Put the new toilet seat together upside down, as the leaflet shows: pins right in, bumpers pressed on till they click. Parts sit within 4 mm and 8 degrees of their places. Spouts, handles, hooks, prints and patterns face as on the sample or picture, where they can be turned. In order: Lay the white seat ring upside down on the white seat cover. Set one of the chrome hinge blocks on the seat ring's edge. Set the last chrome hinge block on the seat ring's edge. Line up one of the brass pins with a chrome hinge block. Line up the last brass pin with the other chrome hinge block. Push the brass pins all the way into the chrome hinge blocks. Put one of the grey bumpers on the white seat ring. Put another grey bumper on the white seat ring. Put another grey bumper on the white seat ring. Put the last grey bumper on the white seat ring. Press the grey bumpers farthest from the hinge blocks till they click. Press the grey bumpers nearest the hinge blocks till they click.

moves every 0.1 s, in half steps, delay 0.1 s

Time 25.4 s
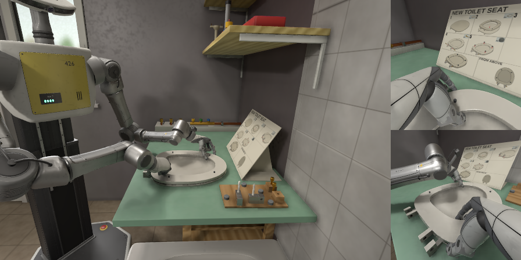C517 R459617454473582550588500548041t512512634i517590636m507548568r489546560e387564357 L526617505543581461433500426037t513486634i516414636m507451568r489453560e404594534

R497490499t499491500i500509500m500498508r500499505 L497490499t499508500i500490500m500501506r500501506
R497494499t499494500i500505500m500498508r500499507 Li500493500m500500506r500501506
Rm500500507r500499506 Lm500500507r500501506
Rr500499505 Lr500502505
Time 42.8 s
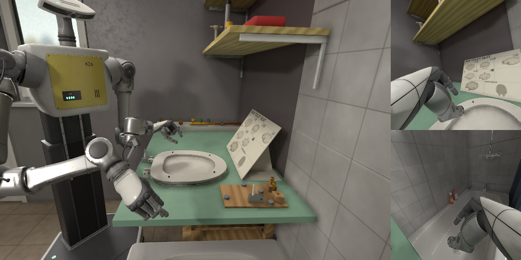C517 R478596369560577523535500406019t515526634i517575635m507547580r489544572e353581377 L482585488567574509452552429016t515472634i517427635m507453580r489456572e398599534

B491555471
B492547476
B494536482
B496524488
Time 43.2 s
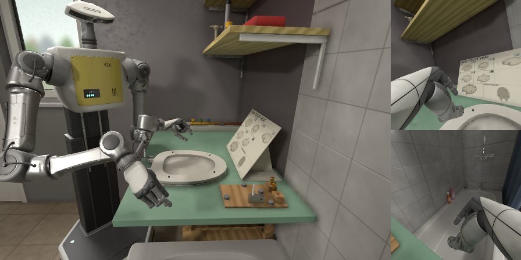C517 R480596379562577517527500404019t515526634i517575635m507547580r489544572e356580398 L494585498568574503446552433016t515472634i517427635m507453580r489456572e414599550

B498510494
hold
hold
hold
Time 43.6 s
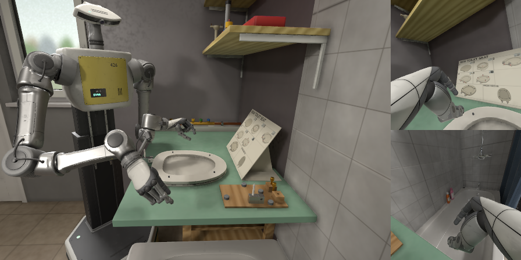C517 R480596382562577516525500403019t515526634i517575635m507547580r489544572e357580403 L497585499568574501445552435016t515472634i517427635m507453580r489456572e419599555

hold
hold
hold
hold
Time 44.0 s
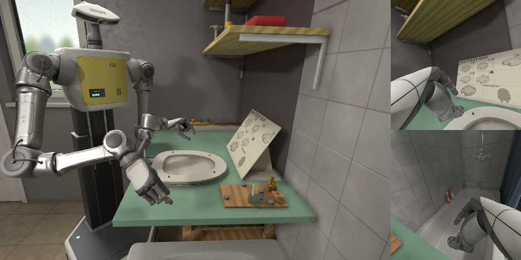C517 R480596381562577516525500403019t515526634i517575635m507547580r489544572e357581403 L497585499568574501445552435016t515472634i517427635m507453580r489456572e418599555

hold
L506498495503502501500
L517500484505504502500
L533500467510506502500
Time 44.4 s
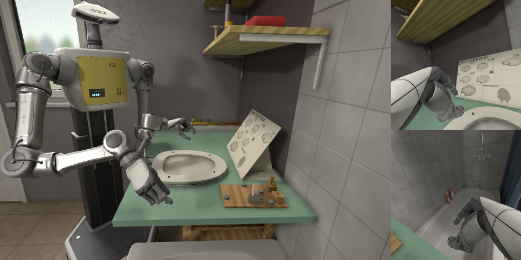C517 R480596381562577516525500403019t515526634i517575635m507547580r489544572e357581403 L498585499568574502444552436016t515472634i517427635m507453580r489456572e419599554

L547500453517510502500
L558500443525516505500e567502456
L560500442529520508500e574500459
L560500442531520508500e572496460
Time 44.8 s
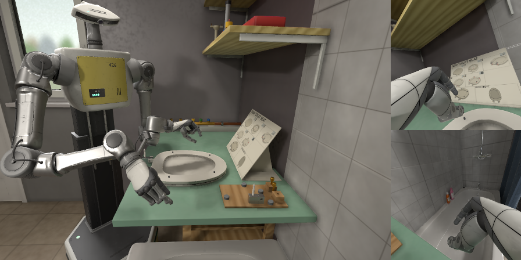C517 R480596381562577516525500403019t515526634i517575635m507547580r489544572e357580403 L507586490566575506439559447016t515472634i517427635m507453580r489456572e428599547

L560500442531522508500e568492462
L560500442532522510500e566488463
L560502442531522511500e566488463
L560502442531522511500e565484464
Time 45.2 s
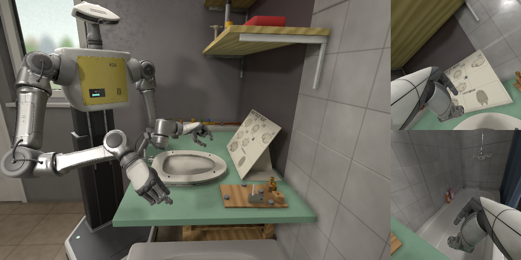C517 R480596381562577516525500403019t515526634i517575635m507547580r489544572e357580404 L520586477563576515429564471016t515472634i517427635m507453580r489456572e443598538

L558502443531524511500e566482466
L558502443532524513500e575476470
L560504442530524514500e574472468
L560504442530524514500e565470464
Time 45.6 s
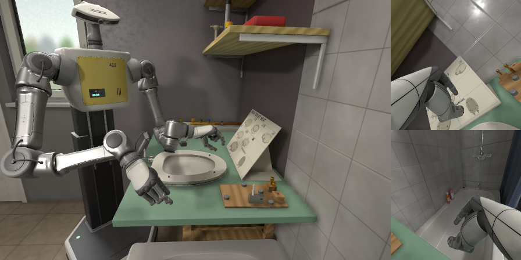C517 R480596381562577516525500403019t515526634i517575635m507547580r489544572e357581403 L532587465559577523421561498016t515472634i517427635m507453580r489456572e457594531

L561504443530522514500e557470459
L561506443528522515500e555468458
L561506443527522517500e554464456
L559506444527524517500
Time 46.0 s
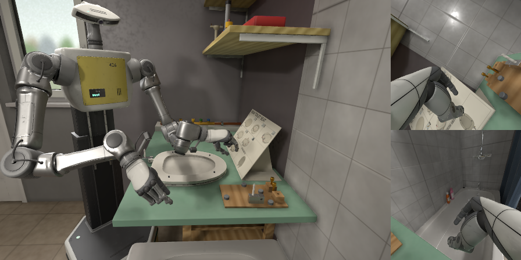C517 R480596381562577516525500403019t515526634i517575635m507547580r489544572e357581404 L545589453556577532417551523016t515472634i517427635m507453580r489456572e469588522

L560508446529524516500
L562510445528524519500
L562512445526522520500
L563514447526522520500
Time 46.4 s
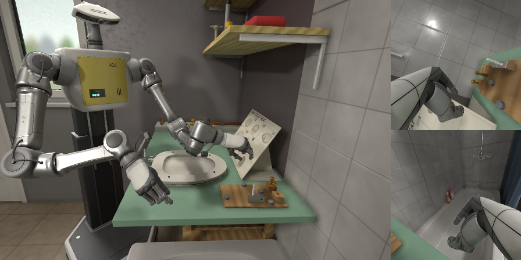C517 R480596381562577516525500403019t515526634i517575635m507547580r489544572e357581403 L558591441551576540417532545016t515472634i517427635m507453580r489456572e479579512

L562516450525522518500
L558520456523520517500
L555524462520518517500
L544526472514514513500
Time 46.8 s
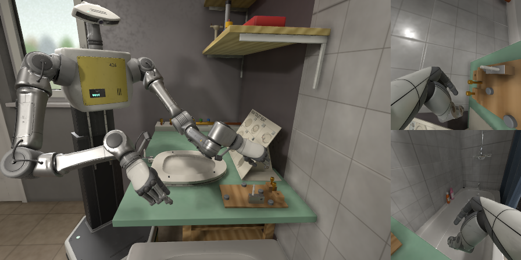C517 R480596381562577516525500403019t515526634i517575635m507547580r489544572e356581404 L571595430547574548421511561016t515472634i517427635m507453580r489456572e487567499

L535524484508510507500
L520520494504506503500
L512510501501504502500
L504504503
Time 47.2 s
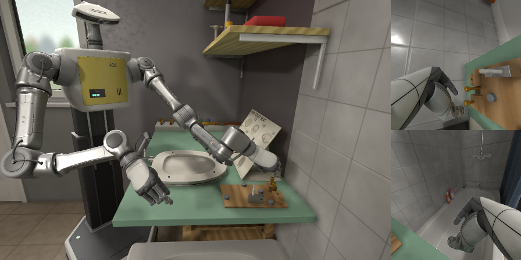C517 R480596381562577516525500403019t515526634i517575635m507547580r489544572e356581404 L579601426546572551425500566016t515472634i517427635m507453580r489456572e489558490

hold
L496498502
hold
hold
hold
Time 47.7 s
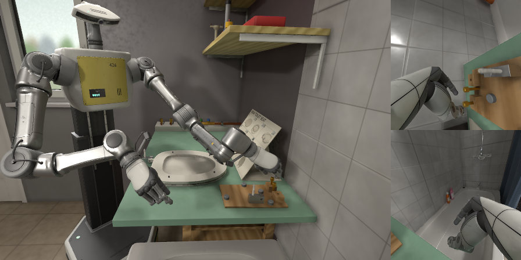C517 R480596381562577516525500403019t515526634i517575635m507547580r489544572e356581404 L580601426546573551426500567016t515472634i517427635m507453580r489456572e489558490

hold
L497496504
hold
L496496502
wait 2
L502504508
L508512511
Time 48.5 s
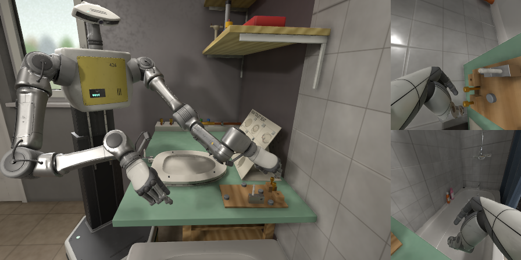C517 R480596381562577516525500403019t515526634i517575635m507547580r489544572e356581403 L579601426546573551426500567016t515472634i517427635m507453580r489456572e489558490

L514520518498500501500
L516524518
L515524519
L511518517t500498500
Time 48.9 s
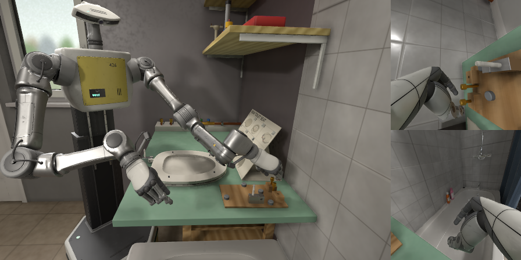C517 R480596381562577516525500403019t515526634i517575635m507547580r489544572e356581403 L582605429546573550426500567016t515472634i517427635m507453580r489456572e490558491

L505510513t501495500i500503500
L502504508
L500500504t501496500i500504500
Lt501497500i500504500
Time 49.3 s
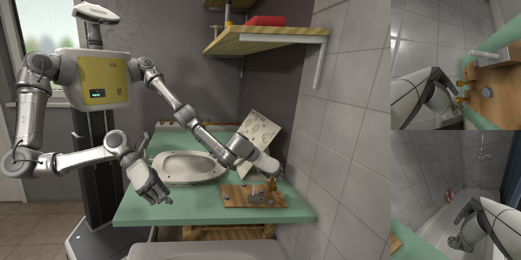C517 R480596381562577516525500403019t515526634i517575635m507547580r489544572e356581404 L584609431546573550426500567011t515468634i517429635m507453580r489456572e490558492

Lt501497500i500504500
Lt501497500i500504500
Lt500497500i500504500
Lt500497500i500504500
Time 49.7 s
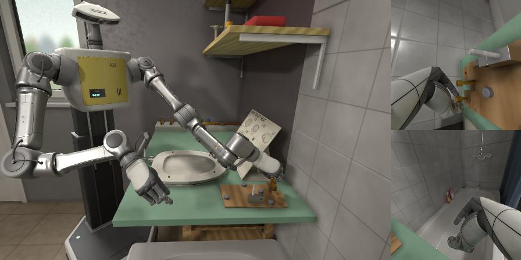C517 R480596381562577516525500403019t515526634i517575635m507547580r489544572e356581404 L585609431546573550426500567005t516465634i517433635m507453580r489456572e490558492

Lt500501500i500504500
Lt501486495i502514495m500500499r500500498
Lt503472489i505526488m500500496r500500497
Lt505463482i507532482r500500497
